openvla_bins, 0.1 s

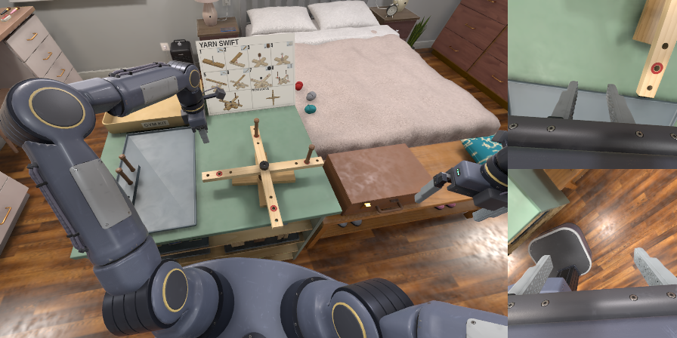R 443 84 479, 0 57 82, 93 31 -22, 110. L -171 -119 738, 7 56 83, 24 80 -56, 38. Base. Camera 693, 0 -58 -82

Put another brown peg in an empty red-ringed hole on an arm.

128 128 128 128 128 128 255 110 134 125 128 127 129 88 128 128 128
